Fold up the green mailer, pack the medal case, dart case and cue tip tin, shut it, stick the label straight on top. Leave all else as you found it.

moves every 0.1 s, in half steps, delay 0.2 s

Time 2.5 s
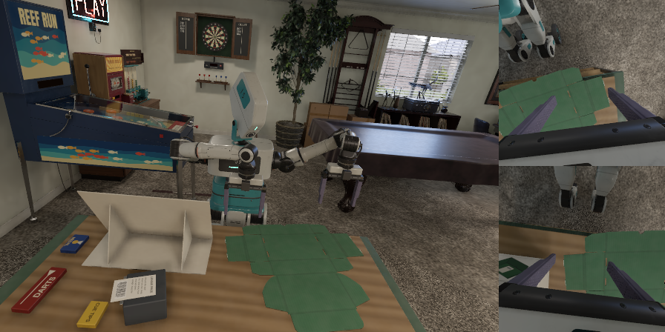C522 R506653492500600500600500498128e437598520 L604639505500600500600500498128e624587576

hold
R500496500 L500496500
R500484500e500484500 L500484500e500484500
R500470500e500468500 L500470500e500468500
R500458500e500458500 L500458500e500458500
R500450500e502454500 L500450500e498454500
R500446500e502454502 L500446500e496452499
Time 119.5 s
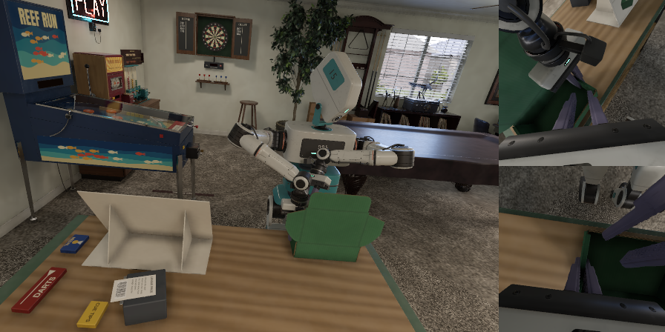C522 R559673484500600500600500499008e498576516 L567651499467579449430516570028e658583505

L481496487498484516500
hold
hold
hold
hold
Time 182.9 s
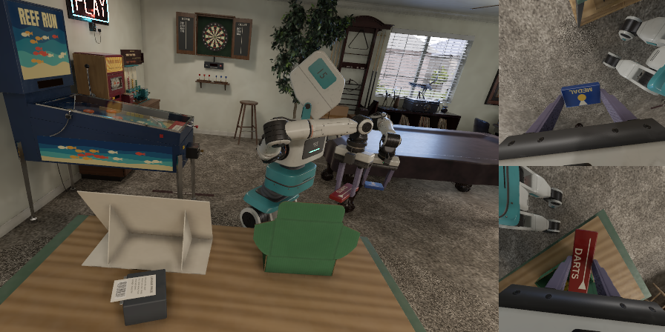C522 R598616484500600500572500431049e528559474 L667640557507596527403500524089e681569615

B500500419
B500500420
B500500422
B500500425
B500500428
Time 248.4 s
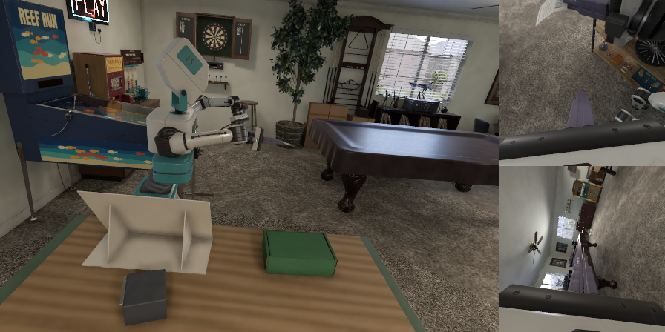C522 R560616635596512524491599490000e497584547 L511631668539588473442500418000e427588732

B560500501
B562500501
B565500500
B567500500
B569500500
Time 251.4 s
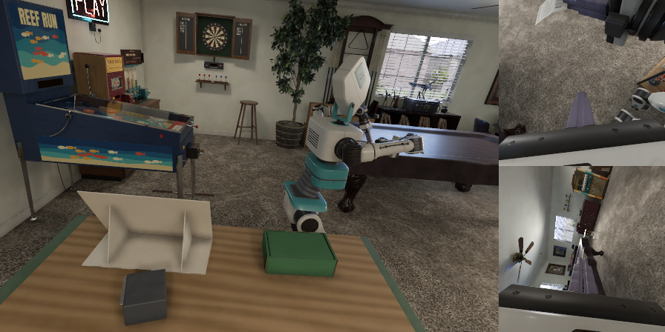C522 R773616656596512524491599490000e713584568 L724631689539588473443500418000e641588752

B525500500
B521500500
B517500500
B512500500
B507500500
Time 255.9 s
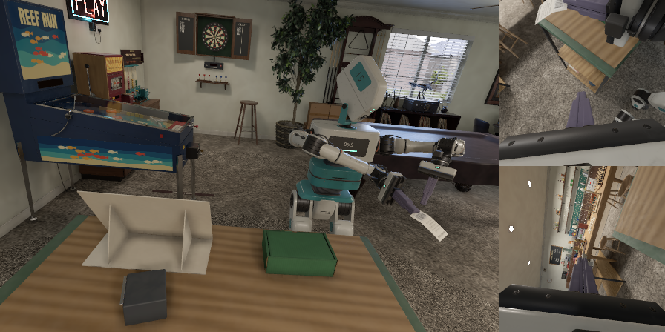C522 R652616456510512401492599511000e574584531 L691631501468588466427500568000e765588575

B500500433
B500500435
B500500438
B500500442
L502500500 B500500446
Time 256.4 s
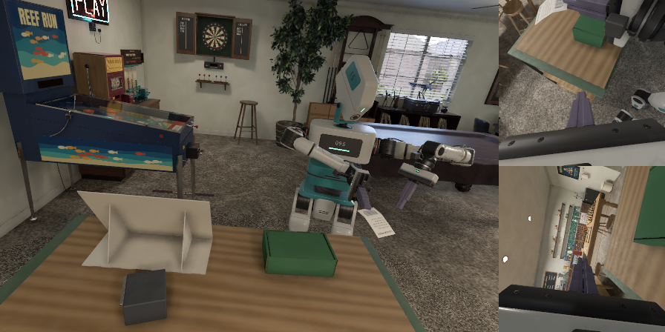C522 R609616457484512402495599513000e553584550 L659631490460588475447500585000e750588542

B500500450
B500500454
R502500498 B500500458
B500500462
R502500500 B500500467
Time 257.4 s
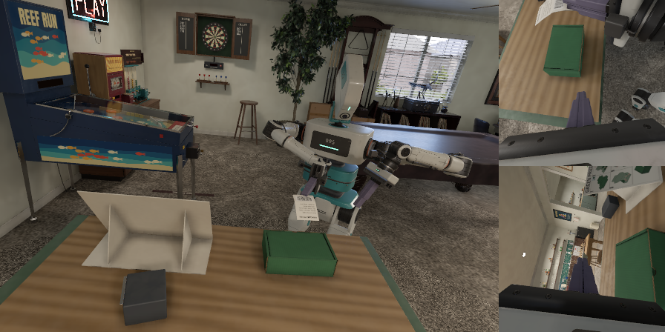C522 R559616474453512412499599513000e536584579 L617631488454588489477500597000e720588509

B500500495
hold
hold
R501522496 L469504474500496500500
R501542492 L438508447500494502500
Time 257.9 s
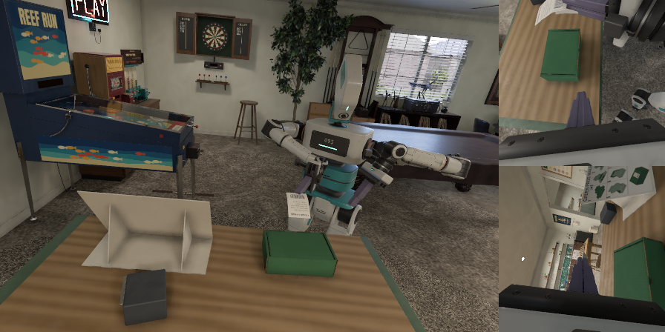C522 R554616476450512414500599513000e535584582 L613631489454588491480500598000e716588506

R499552490500498500500 L423510439500494502500
R499550490500498500500 L425510440500492502500
R503550492 L427508440498492502500e427482474
R503550490 L428508438498492502500
R501550490500498500500e511524491 L426508438498492502500
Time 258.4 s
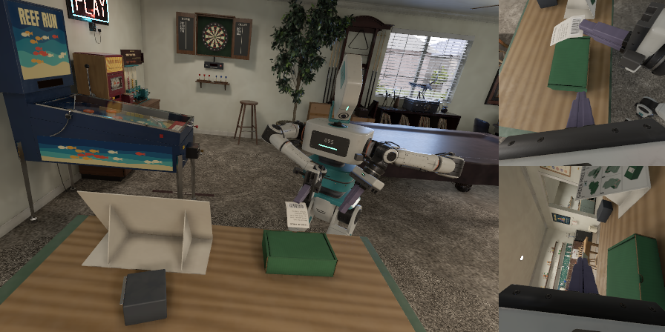C522 R554626474451511414500599513000e536591580 L598633477454588489476500597000e702585499

R501550492 L426508438497492504500
R501550492 L426508438497492504500
R501546492502498498500 L426508438499492504500
R501528494 L426508438498492502500
R500508498500500500500 L431508442498492502500
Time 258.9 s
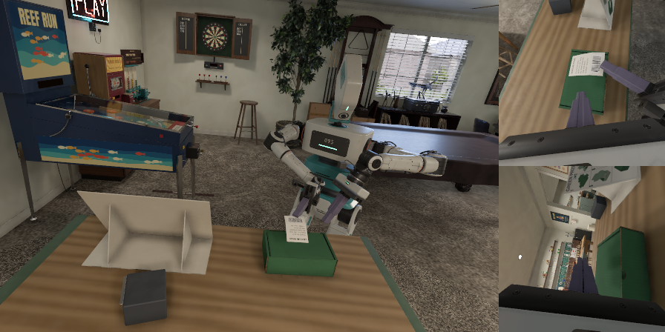C522 R555640472451511413499599513000e540599577 L578635460454587485469500595000e680583494

L458504466
L485500488
L498498498498498502500
hold
hold
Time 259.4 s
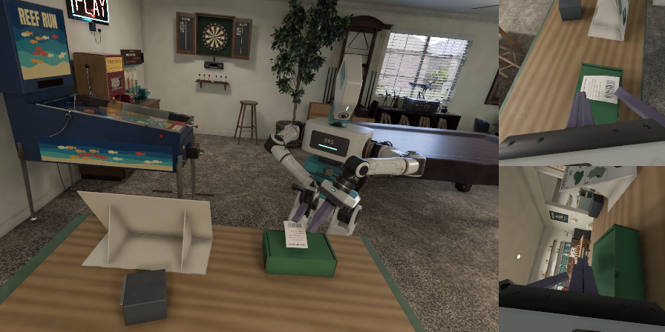C522 R555643471452512413500599514000e540602577 L564637449454587483464499593000e663584494

hold
hold
R500500502
R498500502
hold
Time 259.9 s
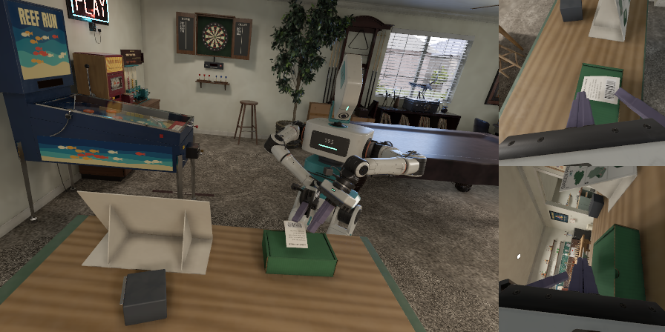C522 R555643471452512413500599514000e540602577 L564637449454587482464500593000e663584494

hold
hold
R502518498 L486520500
R505536495 L471538502
R503538496 L463548503
R502530502 L467546502
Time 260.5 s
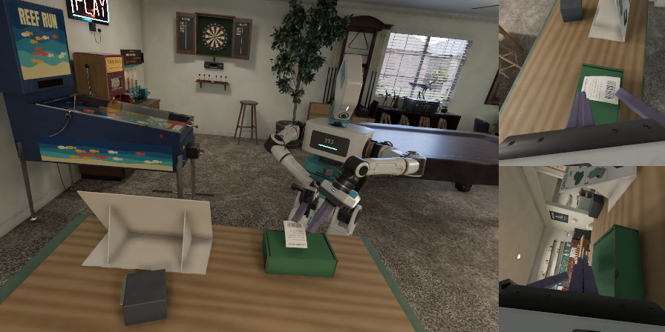C522 R555644471452512413500599514000e540603577 L563638449453587482464500593000e662585494

R499524506e504510499 L477550503
R499522506e504506499 L486552502
R499520506 L494546499
R501520506 L498536500
L502530500
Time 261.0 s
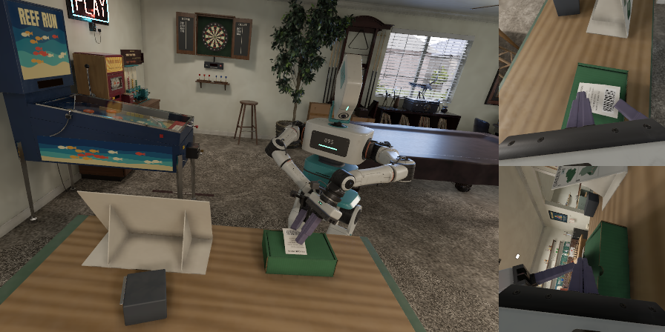C522 R555653471452512413500599514000e542607577 L556652450454587482464500593000e655591495

R500504500 L500526500
hold
R500502500 L500514500
hold
hold
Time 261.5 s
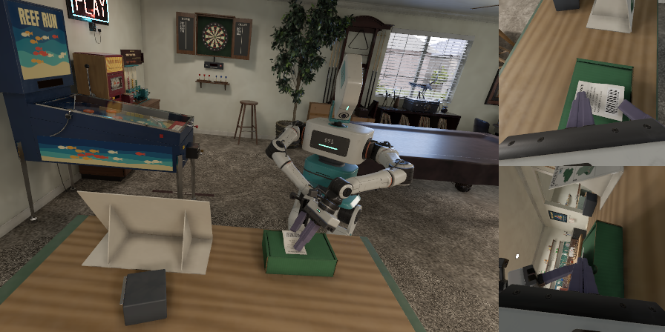C522 R555655472452512413500599514000e543609577 L556658450453586482464500593000e655594494

R500500500500500500513
R500498500
hold
R500496502
R502496516
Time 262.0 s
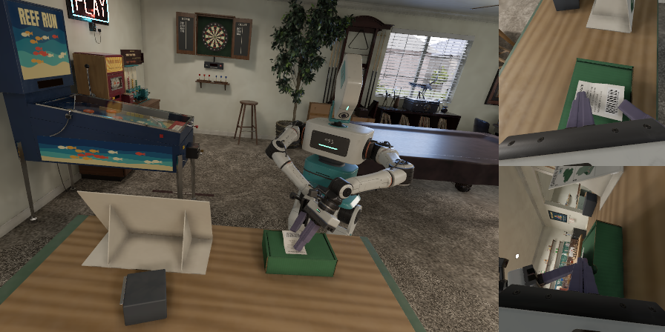C522 R555655472452512413500599514004e542609577 L556658450453586482464500593000e655594494

R505498535
R504500543
R506498543 L500510500
R514486548e487486506 L500498502
R523474556e492478503 L499486508
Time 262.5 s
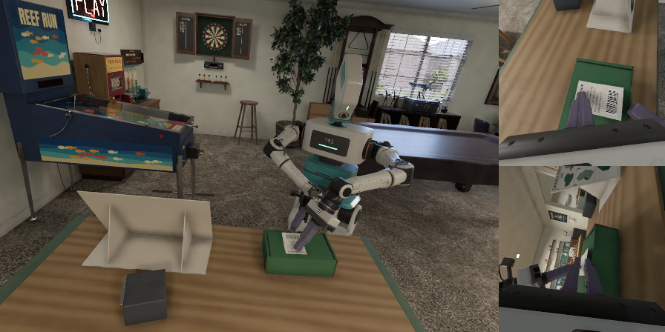C522 R557654479452512413500599514013e539608578 L556658450453586482464500593000e655594494

R530464563e492476503 L498478530
R532464561 L500480548e518474498
R521476537 L500498544
R507490511 L499514526
R500500500 L498524512
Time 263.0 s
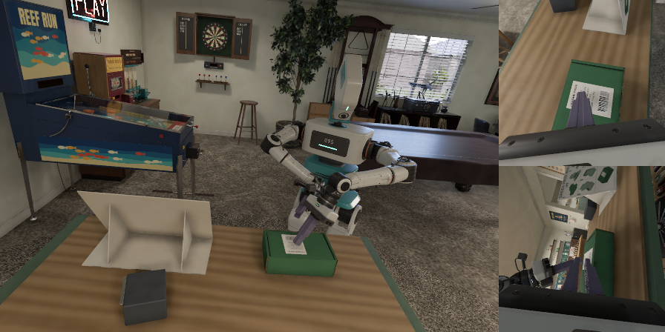C522 R563647494452512413500599514013e535603580 L555655456453587482464500593000e657591494

L499522504
L500514502
hold
L500496502
L501484508
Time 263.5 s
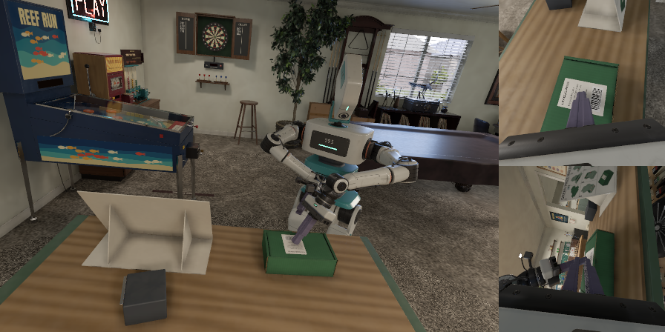C522 R564646496452512413500599514013e536602580 L555658460453586482463500593000e658591494

L498476530
L500482548
L498500542
L499516524
L500524512
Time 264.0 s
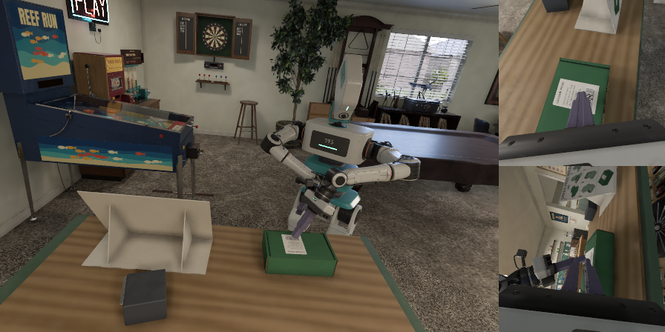C522 R564646496452512413500599514013e536602580 L555655466453587482464500593000e660588494

L501524504
L500516502
hold
hold
hold
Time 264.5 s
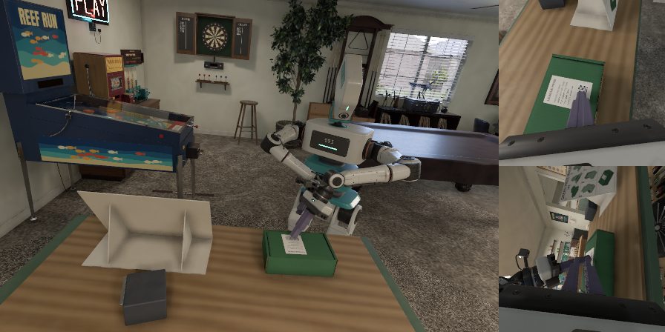C522 R564646496452512413500599514013e536602580 L555659469453586482463500593000e660589494

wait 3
R490486501500500500540 L504484499500500500540
R479472503500500500540 L512456498500500500540
R475464507500500500540 L532434490500500500540
R477464507500500500540 L552432485500500498540
R475464507500500500540 L567434481500500500540
R475466507500500500534 L573436482502500500524e566476503
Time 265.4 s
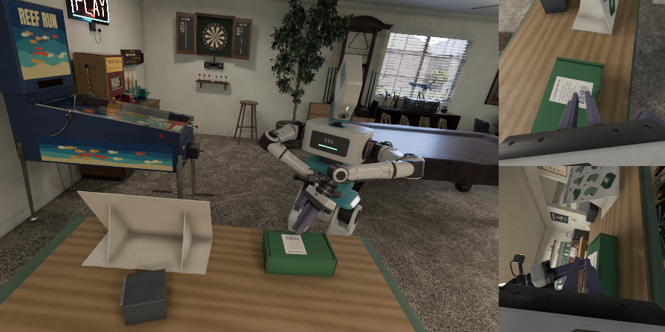C522 R561641497452512413500599514014e532599582 L558651468453586481463500593028e664586494

R475464507 L575438480e566478507
R477468505 L573438480e563480510
R485480504 L573438480
L569442481
L544466488
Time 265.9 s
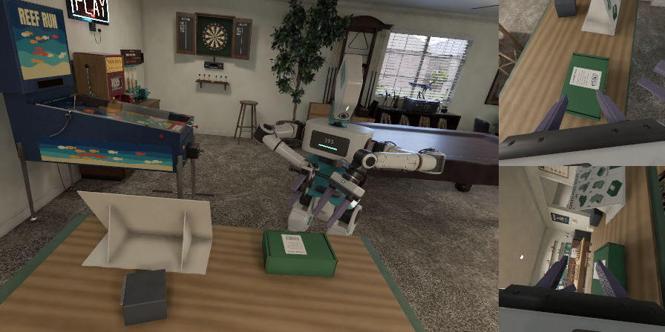C522 R554632498452512413500599514070e526592588 L578633463453586482463500593070e682580495

hold
hold
hold
L500500500
hold
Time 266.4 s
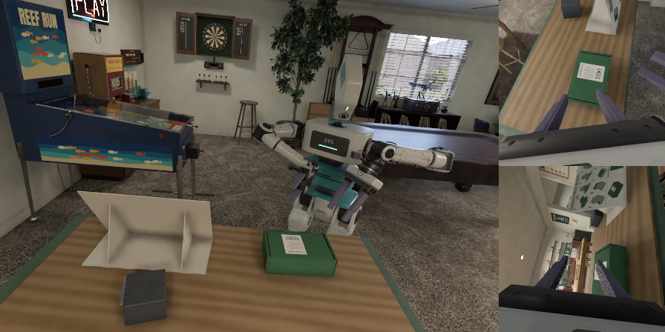C522 R553631499452512413500599514070e525591589 L588625460453587482463500593070e689579496

hold
hold
hold
hold
hold
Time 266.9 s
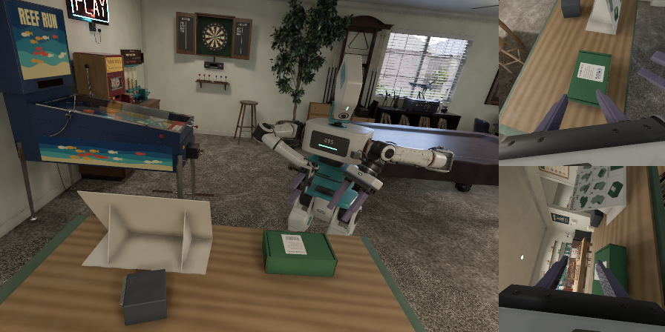C522 R553631499452512413500599514070e525591589 L588625460454587482463500593070e689579496

hold
hold
hold
hold
hold
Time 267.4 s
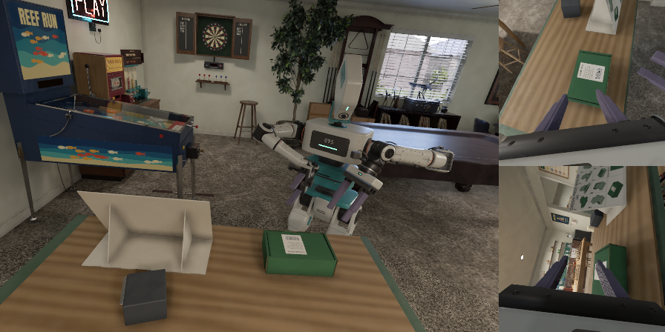C522 R553631499452512413500599514070e525591589 L588625460454587482463500593070e689579496

done
